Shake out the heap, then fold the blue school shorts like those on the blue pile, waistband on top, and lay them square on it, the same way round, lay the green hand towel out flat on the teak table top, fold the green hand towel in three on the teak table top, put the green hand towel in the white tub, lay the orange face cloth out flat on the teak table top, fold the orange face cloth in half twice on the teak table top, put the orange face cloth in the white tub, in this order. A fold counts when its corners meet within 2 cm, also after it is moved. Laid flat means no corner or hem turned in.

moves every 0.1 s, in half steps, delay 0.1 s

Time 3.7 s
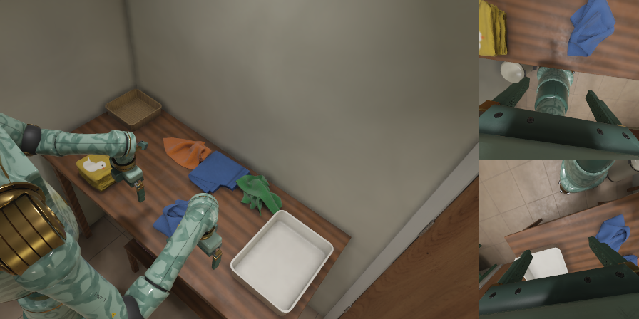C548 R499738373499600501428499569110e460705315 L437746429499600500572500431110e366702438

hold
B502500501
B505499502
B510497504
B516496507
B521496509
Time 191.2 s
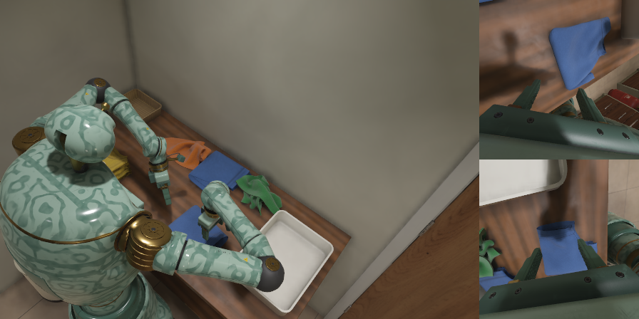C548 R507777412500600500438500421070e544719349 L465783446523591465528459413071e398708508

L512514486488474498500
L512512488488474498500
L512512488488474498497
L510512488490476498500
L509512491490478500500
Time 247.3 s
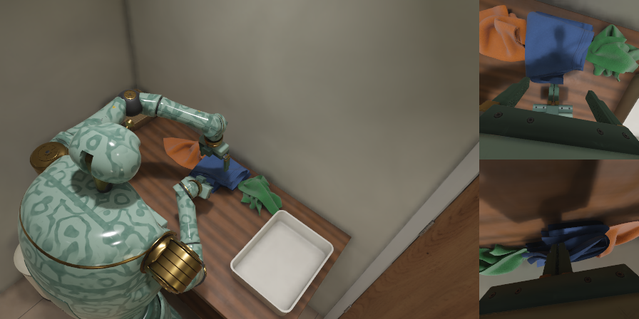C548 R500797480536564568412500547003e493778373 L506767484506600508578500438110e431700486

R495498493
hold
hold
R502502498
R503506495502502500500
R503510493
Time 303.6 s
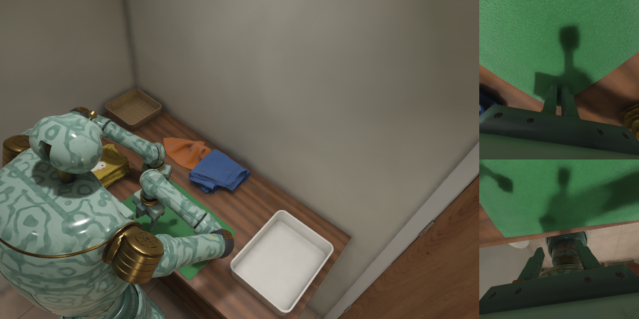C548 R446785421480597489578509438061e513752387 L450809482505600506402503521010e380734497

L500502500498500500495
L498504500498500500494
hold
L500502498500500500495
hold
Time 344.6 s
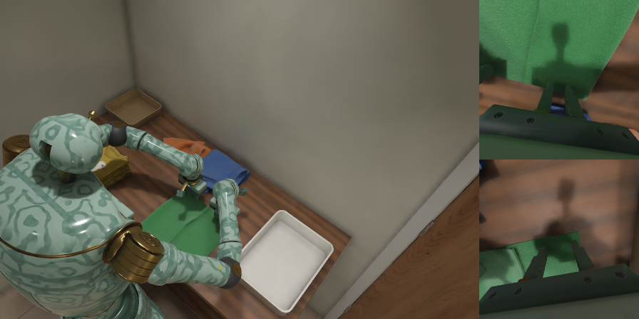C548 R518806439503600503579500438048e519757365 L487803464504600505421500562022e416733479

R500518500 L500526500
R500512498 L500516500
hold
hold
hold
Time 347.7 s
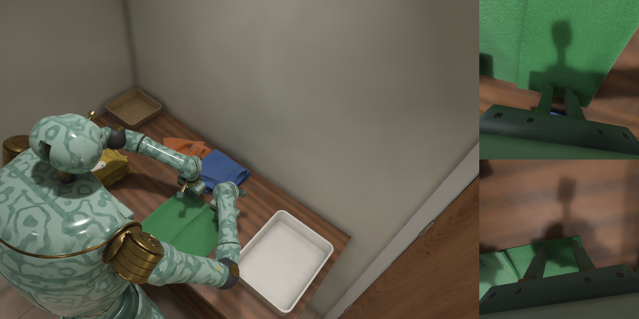C548 R518808439503600504579500438048e518758365 L486808467505600505419501558022e414735480

hold
hold
hold
R500490498502500498500 L498482500
R500478498 L498464498502498502503
R500472498 L497456494500500502500
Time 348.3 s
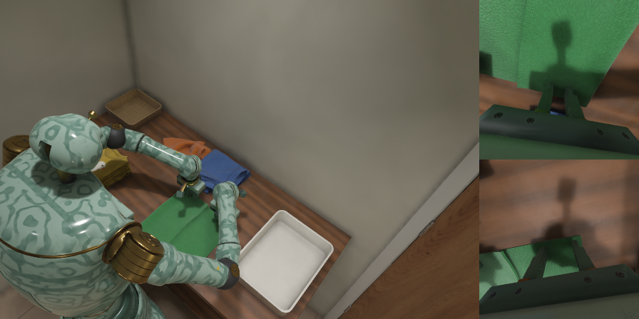C548 R518807439504600504579500438048e519758364 L485806467504600505418501558024e414733481

R502474498502500500500 L496458486498502502504
R504478497504498497500 L489460469496502503500
R505478495504500497503 L484462450494502503506
R509480493504500497500 L480468436495504505500
R511484490504500497500 L479476426495504507503
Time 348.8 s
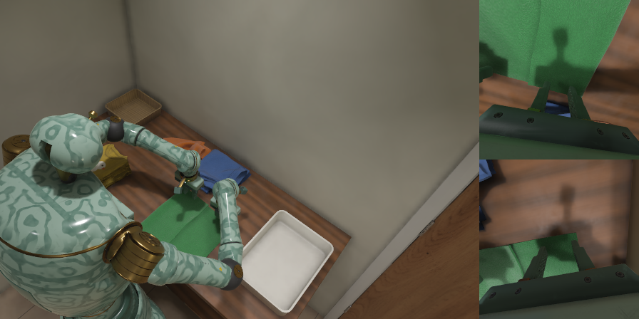C548 R520801438505600507579500438051e521755362 L483795459502600502419500559035e414728483

R509486493504500497500 L479486424495502505500
R507486493504500497500 L479496428493502505503
R505486495504500499500 L479498430493502505500
R505488495504500499500 L479500428493502505503
R505488493504500499500 L481500430495500505500
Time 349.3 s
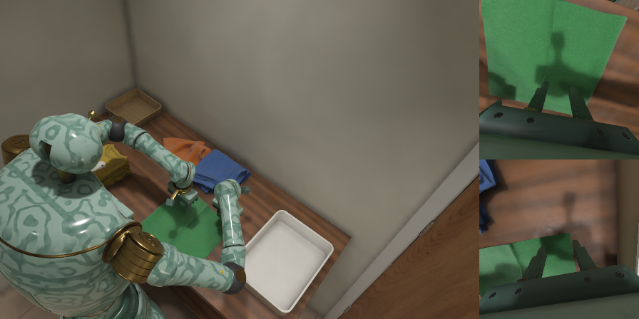C548 R522797437507599511579501438051e523754359 L477792439498600497421500561044e418727480

R505488493504500499500 L483500430495500505500
R503490495504500499500 L484500434493500505500
R503492495504500499500 L482500436493502505505
R504494497504500499500 L483500440
R502496498 L486498446496500503500
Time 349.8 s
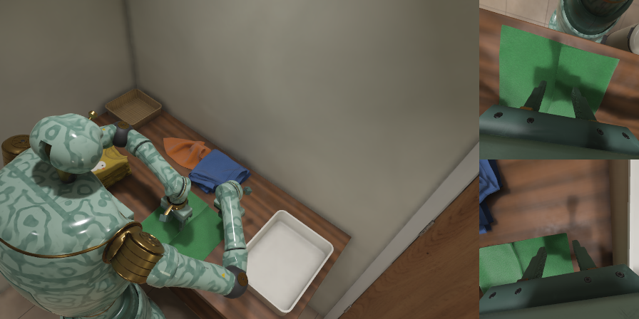C548 R523794435508599514579503439051e524753356 L472793421493599492421500561049e423728474

R502496498502500498500 L488498449494500503500
R502498498502500498500 L490500459
R500498498502500500500 L494500475498502502500
hold
hold
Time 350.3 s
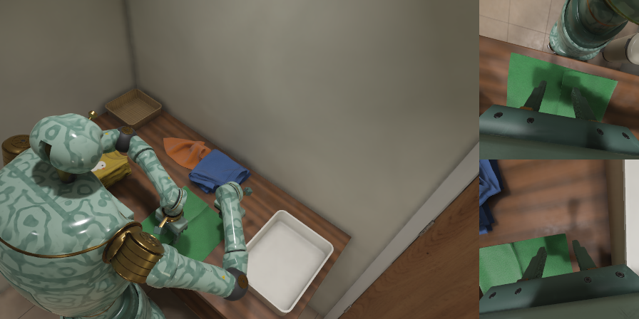C548 R524794435508598516579503439051e524753355 L470792411491599490421499562049e426729470

R500500500
R498500498 L498500502500500500497
R490500489498500500500 L491502505500498500497
R483502478496500503500 L481504509
R476502473496500503500 L476504514502500498500
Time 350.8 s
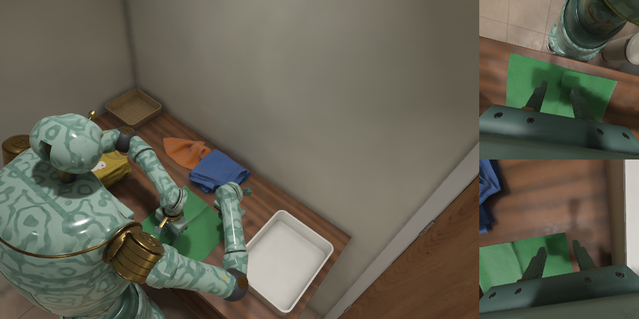C548 R522794433508599515579503439051e524753353 L469793412491599489421499561046e425729472

R473502470494500503500 L474506516502500498493
R471504466494500503500 L474508516502500498500
R466506465494500503500e497504478 L472508514502500498495
R464506461492500503500 L474508514
R462504459492500503500 L476510514502500500497
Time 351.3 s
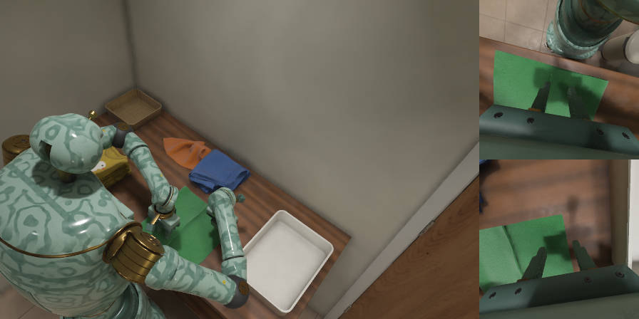C548 R514795424505599511579502439051e524753348 L462795416493599491421500561034e419730478

R459506458492500503500 L480510513502500500500
R459508458493500505500 L481510511502500498497
R457508458493500505500 L481510509502500498500
R453508457493500505500 L483512509502500500497
R455508458493500505500 L485512506502500500500
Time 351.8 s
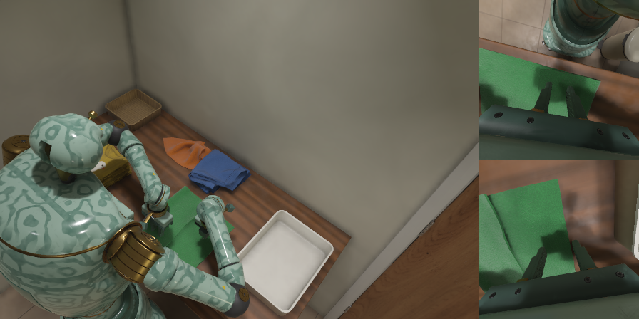C548 R503797413502600504579501438051e524752342 L456798420495600492421501561025e415732481

R456510460493500505500 L489510506502500498497
R458512462492500503500e492508487 L491510505502500498500
R458512462492500503500e490510487 L491512505502500500500
R458514464493500505500e490510487 L493512505
R460516466 L494512503
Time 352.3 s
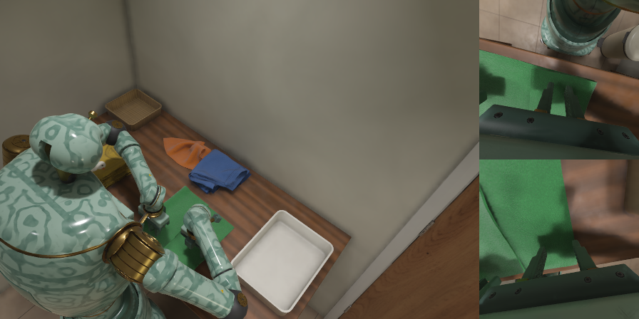C548 R491801402498600497579500438051e522753338 L453801421496600494421500561022e413734482

R468518473496500503500 L496514503
R479520479496500503500 L498518502
R488526490 L498522500
R495528495 L500524500
R497518496 L500516500
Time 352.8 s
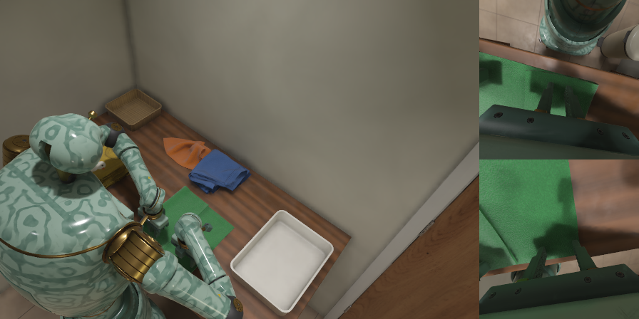C548 R485807396496600494579500438051e519756335 L453806422495600494421500561022e411737481

hold
R500500500500500500497
hold
hold
hold
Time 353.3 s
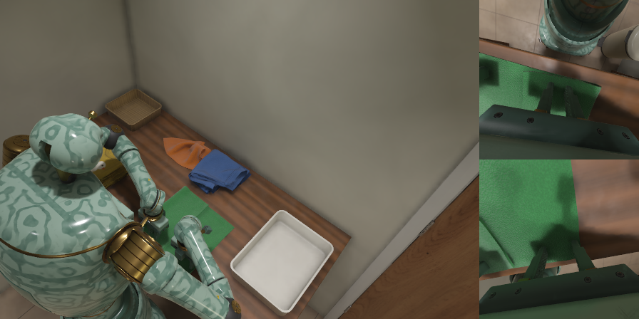C548 R485808396496600494579500438048e519756334 L453808422496600494421500561022e411738481

hold
hold
R500502500
R500504500500500500503
hold
hold
R500502498500500500497
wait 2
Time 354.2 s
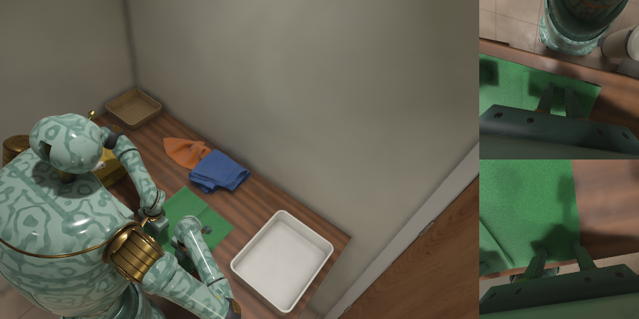C548 R485808396496600495579500438048e519756334 L453808422496600494421500561022e411738481

hold
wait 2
L500502498502500500500
R500504500498500500503 L498504498502502500500
hold
L500502500
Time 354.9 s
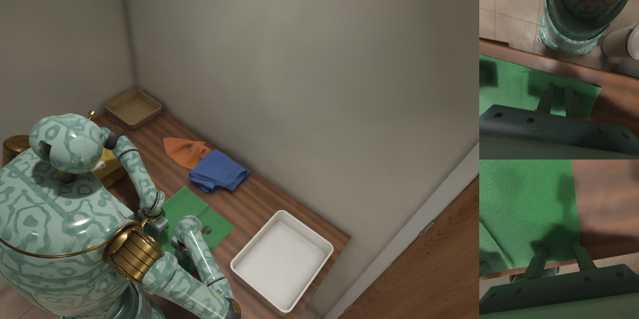C548 R485808396495600494579500438051e519756334 L453808422496600495422500562022e412738481

R500502498500500498497
hold
R500504500 L498500500
hold
L496500501500502500500
L494502503
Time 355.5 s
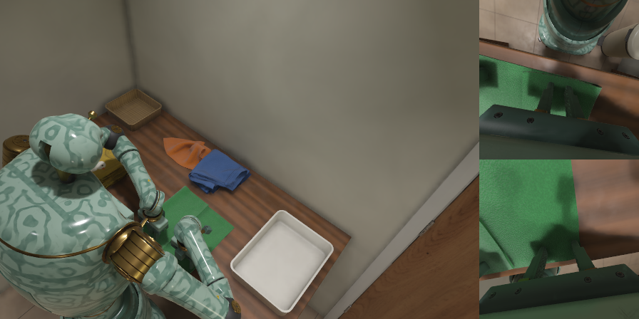C548 R485808396496600494579500438048e519756334 L452808422496600495422500562022e411738481

R500504498500500500503 L492502503500502500500
L490500503500502500500
R500502500 L490500503500504500500
R500502500498500500497 L492500503
L494500503500502500500
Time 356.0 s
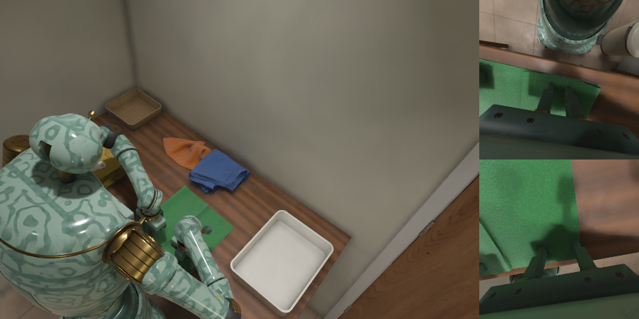C548 R485808396496600494579500438048e519756334 L450808423496600495423500564022e410738482

R500504498 L494502503500502500500
hold
hold
L498500500
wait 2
R500490498 L498480502
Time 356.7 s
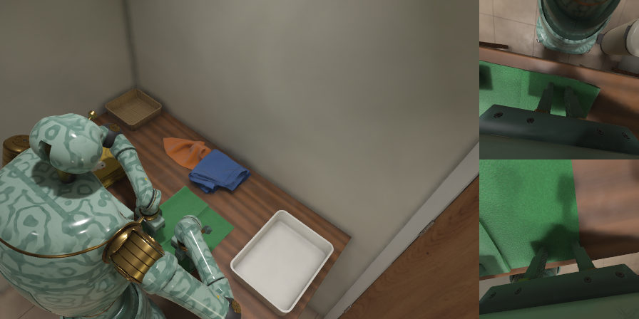C548 R485808396495600494579500438048e519756334 L450808423496600495424501565022e409738483

R499478496 L498460502500500502503
R499476496498502502503 L505456503502498500500
R501480496 L511460506504498497504
R503484493497500505500 L529464518505498495500
R505488491 L547466527509498495504
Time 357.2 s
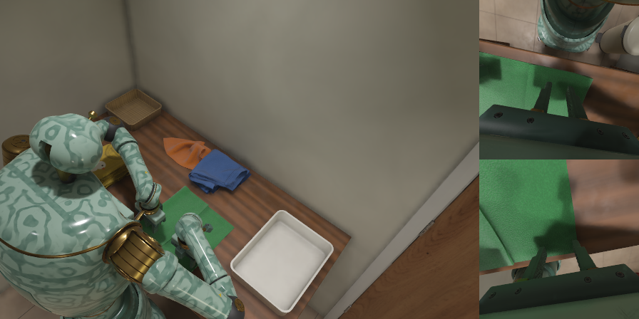C548 R485803395494600493578501438051e522753335 L453798425498600497423500564029e412729485

R509490491499500504500 L566470535509496495500
R509492491499500506500 L577476541509496493505
R507494491 L579484543511498492500
R505498491499500504500 L577492541511498492504
R503500491499500504500 L574498535509500493500
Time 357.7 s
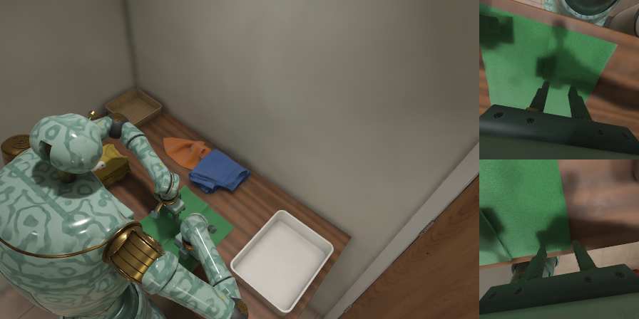C548 R487801393489599492578503438051e523750332 L473792436504600507421499562042e419724481

R503500493498500502500 L572502534509500495503
R503500493498500502500 L567504530509500495500
R501498494498500502500 L565506527509500495503
R499498496498500502500 L562510525509500495500
R502500498 L556512524509500495500
